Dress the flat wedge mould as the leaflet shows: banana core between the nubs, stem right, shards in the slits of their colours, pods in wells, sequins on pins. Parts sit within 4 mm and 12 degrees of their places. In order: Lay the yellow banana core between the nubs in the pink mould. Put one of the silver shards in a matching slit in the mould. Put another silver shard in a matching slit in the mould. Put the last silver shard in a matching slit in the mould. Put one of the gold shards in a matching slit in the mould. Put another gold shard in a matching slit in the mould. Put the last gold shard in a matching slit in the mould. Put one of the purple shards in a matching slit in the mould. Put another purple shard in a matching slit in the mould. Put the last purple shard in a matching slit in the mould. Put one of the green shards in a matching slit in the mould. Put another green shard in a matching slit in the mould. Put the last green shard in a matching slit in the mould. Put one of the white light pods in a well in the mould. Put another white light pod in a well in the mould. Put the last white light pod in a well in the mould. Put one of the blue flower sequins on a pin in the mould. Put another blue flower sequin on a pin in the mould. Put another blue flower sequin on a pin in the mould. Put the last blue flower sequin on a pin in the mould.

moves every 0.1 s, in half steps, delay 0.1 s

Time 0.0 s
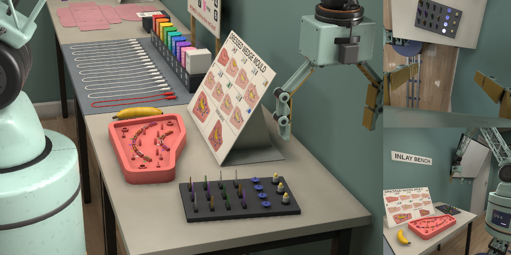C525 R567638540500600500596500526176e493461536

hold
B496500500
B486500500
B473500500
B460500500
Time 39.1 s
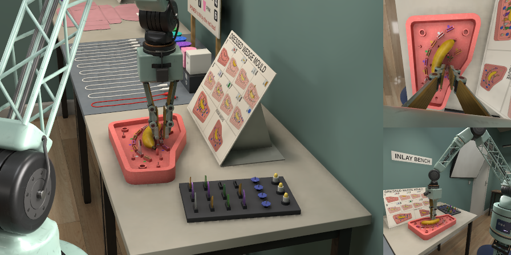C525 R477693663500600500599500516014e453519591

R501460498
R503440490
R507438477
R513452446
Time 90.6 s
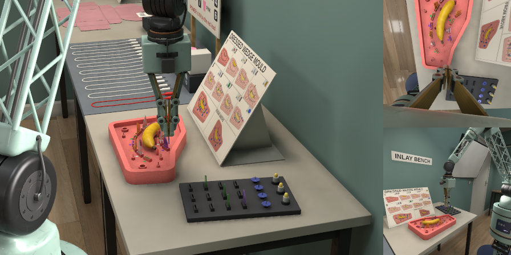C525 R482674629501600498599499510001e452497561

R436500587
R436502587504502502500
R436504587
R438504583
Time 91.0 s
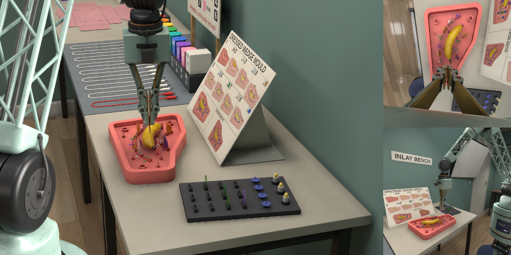C525 R469674647501600498600499509001e445501572

R445512573
R457520559505500503500
R473526536
R488526514
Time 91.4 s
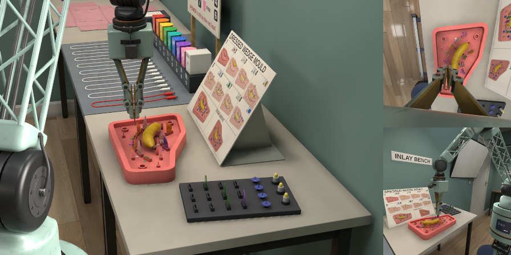C525 R458677661501600498600499509001e439507581

R498520504
R501512503
R500504500
hold
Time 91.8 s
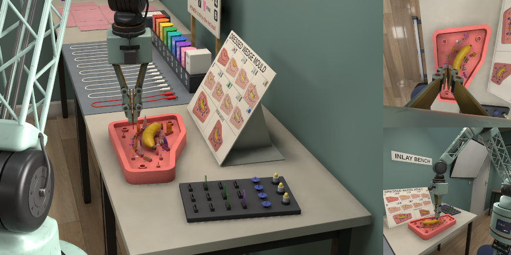C525 R457680662500600500600500509001e440509584

hold
hold
R500514500
R500530500
R499542502
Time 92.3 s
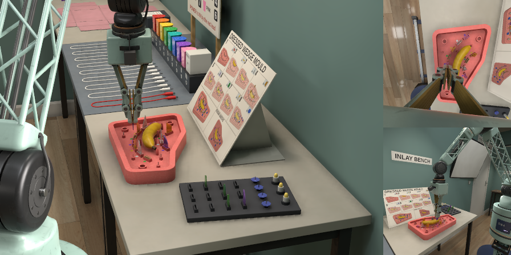C525 R457680662500600500600500509001e440510584

R500540500
R500534500
R500522500
R500514500
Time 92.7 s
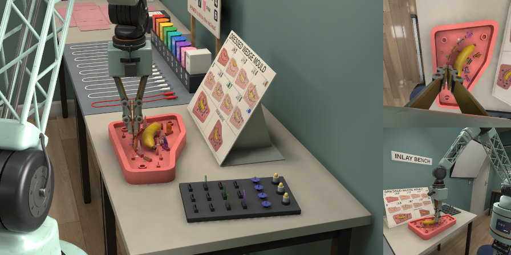C525 R457689662500600500600500509001e441514589

R500512500
R500512500
R500510500
R500506500
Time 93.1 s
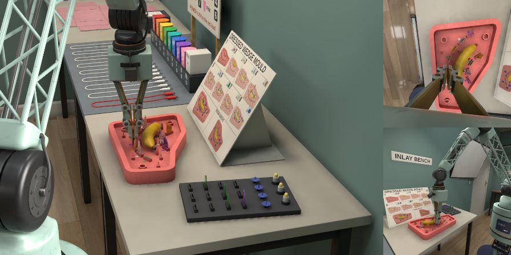C525 R457692662500600500600500509001e441515591

hold
hold
R500500500500500500514
R500500500500500500508
hold
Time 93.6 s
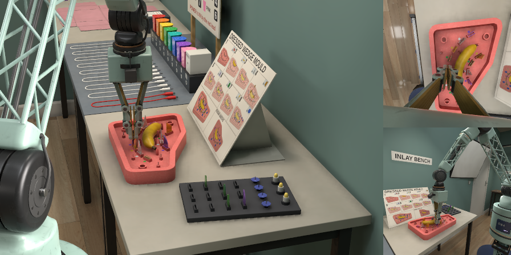C525 R457693662500600500600500509001e441516591

hold
hold
hold
hold
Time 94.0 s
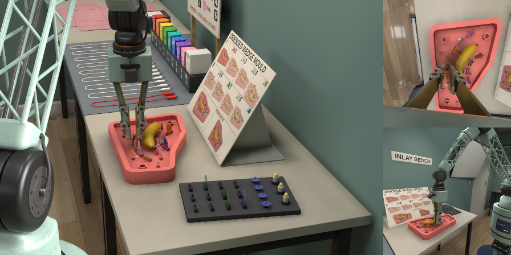C525 R457693662500600500600500509014e441516591

hold
R500478500
R501454498
R511436487
R523440476
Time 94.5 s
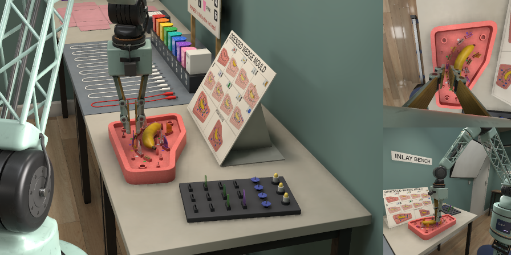C525 R457688662500600501600500509014e440513588

R545456451
R564478431
R574492419497498501500
R575498417
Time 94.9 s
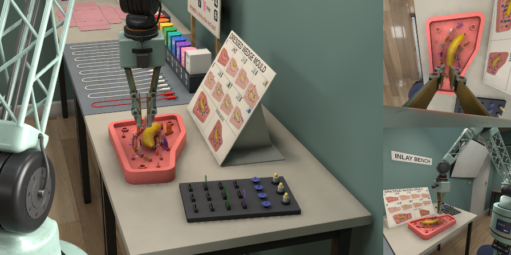C525 R468679650500600501600500510014e444505577

R575500417
R578500416
R575500417
R575502417
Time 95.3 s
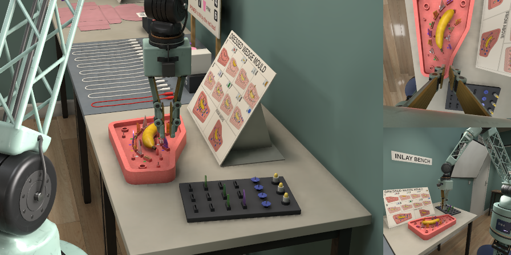C525 R485678632499600501599501510014e454501567

R575502417497498496500
R578502416
R576500415
R575500417
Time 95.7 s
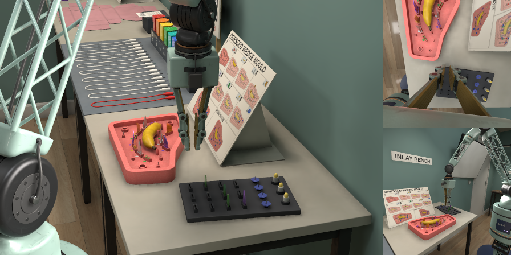C525 R501678614499600502599501511014e463498557

R577500418
R577502418495498497500
R575502417
R574504419
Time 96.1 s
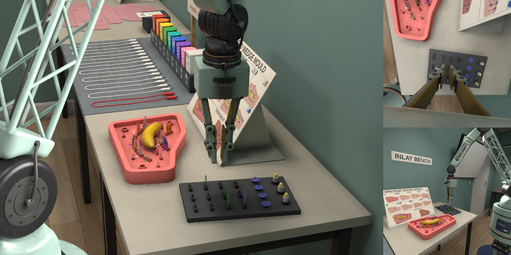C525 R517678596499600502599501512014e473496547

R565518428
R551536443
R530544468
R513538488
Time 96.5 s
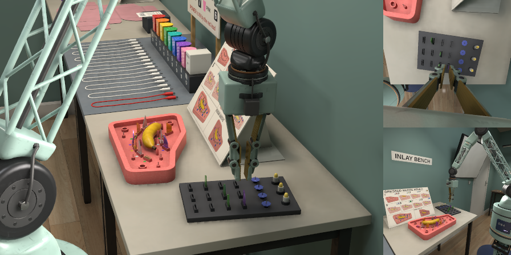C525 R530683582499600501599501512014e483498541

R503522499
hold
hold
hold
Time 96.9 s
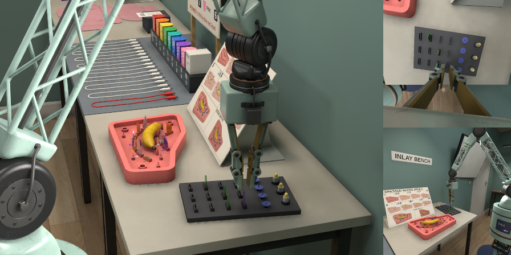C525 R530687582500600500599500512014e486500543

R500512500
R500522500
R502530501
R500528500
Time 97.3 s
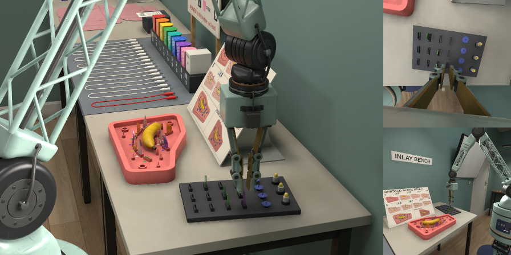C525 R530690582500600500599500512014e487502544

R500526500
R500520500
R501512498
hold
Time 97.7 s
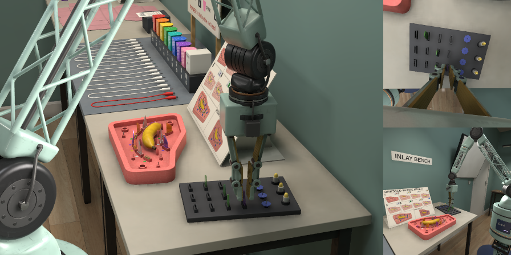C525 R530695582500600500599500512014e491505547

hold
R500500500500500500486
R500500500
hold
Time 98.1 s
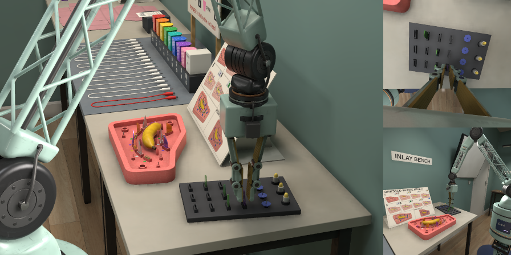C525 R531696582500600500599500512014e491505547

hold
hold
hold
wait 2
R500478500
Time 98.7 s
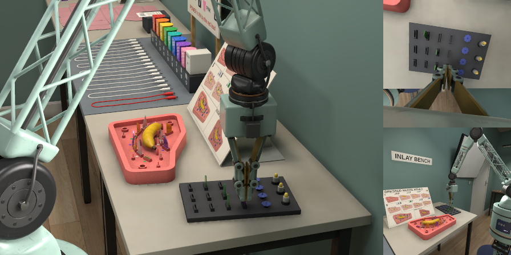C525 R530696582500600500599500512001e491505547

R499454502
R492428512500506500500
R487418527500514500500
R472426551499520502500
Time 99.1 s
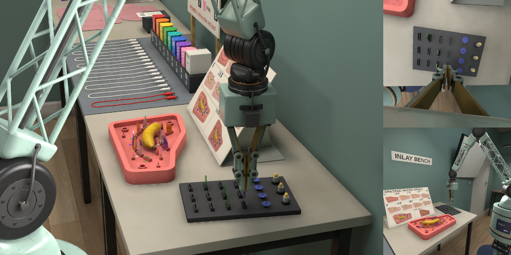C525 R530689582501600500599499512001e485500543

R460448576499522502500
R452474592499522502500
R448488595501522503500
R449498597504522502500
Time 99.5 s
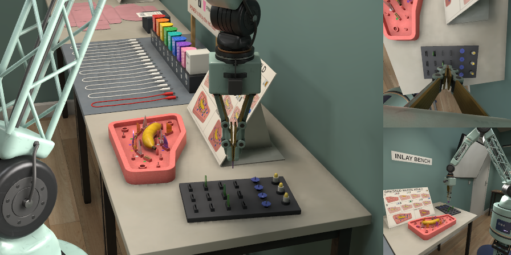C525 R524675594501600499600499496001e474496545

R446502598504522502500
R446502598504522502500
R446502598504522502500
R446502598505522503500
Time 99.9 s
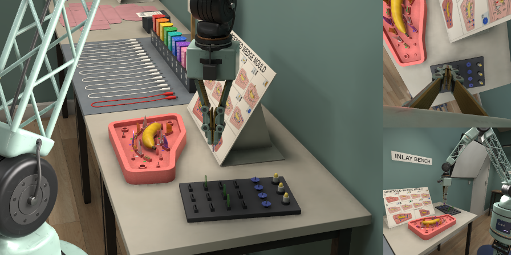C525 R513674615501600498598498480001e467499557

R446504598505522503500
R447502597505522503500
R447502597504522502500
R446502598504522502500
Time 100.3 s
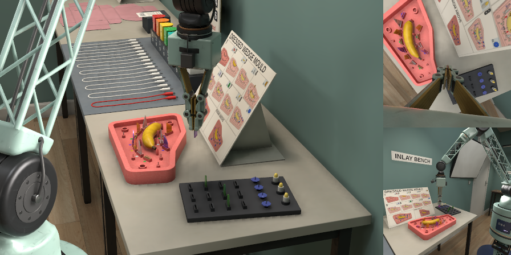C525 R500674638501600499592498462001e462503568

R446502598504522502500
R446502598504522502500
R447502597504522502500
R447504597504522502500
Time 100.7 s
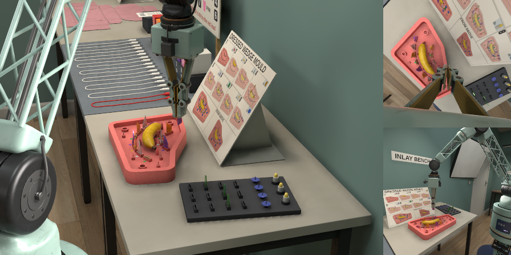C525 R491674656501600498586498449001e456510579

R447504597504522502500
R446502598504522502500
R448504595504520500500
R455512585504516500500
